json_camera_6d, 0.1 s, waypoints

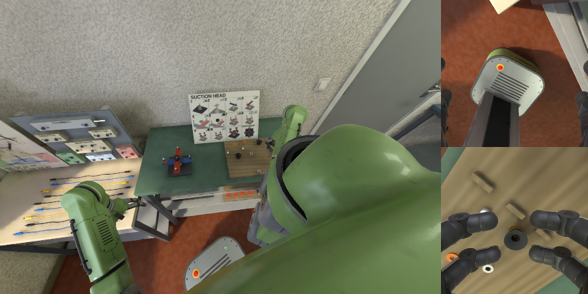R 305 22 808, -1 62 78, -77 -51 40, 26, tips 18 -21 131, 18 21 131, -18 21 131, -18 -21 131. L -387 301 616, 0 62 78, 44 -70 55, 126, tips 18 74 147, 18 -74 147, -18 -74 147, -18 74 147. Base. Head -35 52. Camera 740, 0 -62 -79
{"right": {"position": [0.305, 0.022, 0.808], "rotation": [-0.643, 0.596, -0.481, -0.766, -0.507, 0.395], "gripper": 0.026, "thumb": [0.018, -0.021, 0.131], "index": [0.018, 0.021, 0.131], "middle": [-0.018, 0.021, 0.131], "ring": [-0.018, -0.021, 0.131]}, "left": {"position": [-0.387, 0.301, 0.616], "rotation": [-0.896, -0.348, 0.276, 0.445, -0.703, 0.555], "gripper": 0.126, "thumb": [0.018, 0.074, 0.147], "index": [0.018, -0.074, 0.147], "middle": [-0.018, -0.074, 0.147], "ring": [-0.018, 0.074, 0.147]}, "base": [0.000, 0.000, 0.000], "head": [-0.610, 0.901]}

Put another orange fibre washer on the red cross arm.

{"right": {"position": [0.361, 0.023, 0.815], "rotation": [-0.737, 0.532, -0.416, -0.675, -0.581, 0.455], "gripper": 0.026, "thumb": [0.018, -0.021, 0.131], "index": [0.018, 0.021, 0.131], "middle": [-0.018, 0.021, 0.131], "ring": [-0.018, -0.021, 0.131]}, "left": {"position": [-0.388, 0.301, 0.615], "rotation": [-0.896, -0.349, 0.276, 0.445, -0.701, 0.558], "gripper": 0.126, "thumb": [0.018, 0.074, 0.147], "index": [0.018, -0.074, 0.147], "middle": [-0.018, -0.074, 0.147], "ring": [-0.018, 0.074, 0.147]}, "base": [0.000, 0.000, 0.000], "head": [-0.602, 0.902]}
